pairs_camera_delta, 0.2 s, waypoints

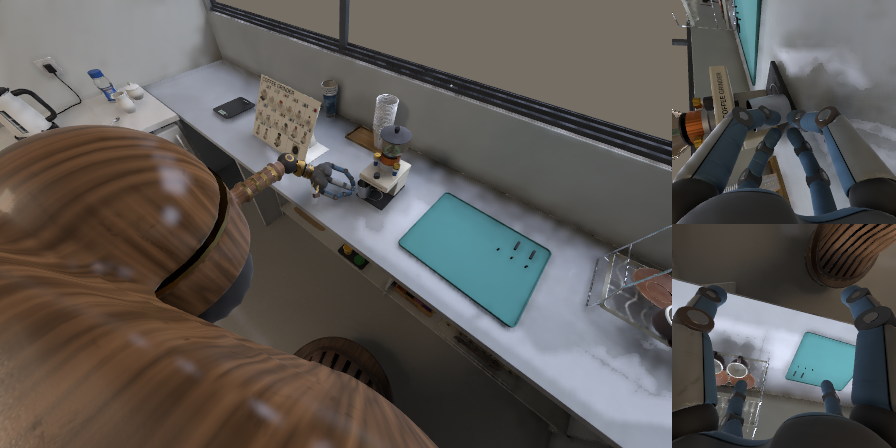R 574 250 235, 0 57 82, -30 -78 55, 195, tips 0 -110 179, 109 0 179, 0 109 179, -109 0 179. L 61 -157 978, 90 30 30, -35 92 14, 19, tips 0 19 179, 20 0 179, 0 -20 178, -20 0 179. Base. Camera 1639, 0 -57 -82

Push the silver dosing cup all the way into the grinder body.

R: position x=+0 y=+0 z=+0 middle middle_x=+0 middle_y=+0 middle_z=+0 ring ring_x=+0 ring_y=+0 ring_z=+0 | L: position x=+11 y=-1 z=+1 rotation rx=-0.1 ry=+0.9 rz=+1.3 grip=+1 thumb thumb_x=+0 thumb_y=+0 thumb_z=+0 index index_x=+0 index_y=+0 index_z=+0 middle middle_x=+0 middle_y=+0 middle_z=+0 ring ring_x=+0 ring_y=+0 ring_z=+0 | base forward=+0 left=+0 turn_left=+0.0
